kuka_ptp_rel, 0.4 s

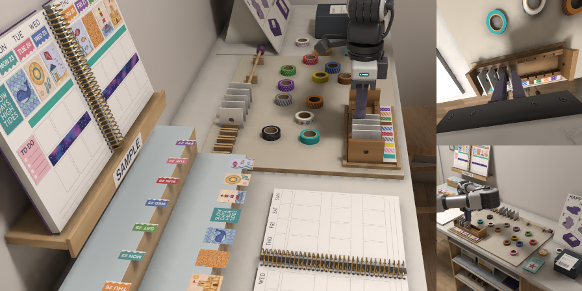R joints 49 96 -99 133 -92 79 -106, 575 99 88, 0 0 -100, 17 -99 0, 12. Torso joints 648. Camera 442 1105 647, 35 -77 -53, -93 -37 -8

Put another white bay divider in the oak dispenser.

PTP_REL {A1 -5.58, A2 -0.26, A3 1.07, A4 -16.34, A5 3.44, A6 1.15, A7 -11.02}
GRIP(15.5)
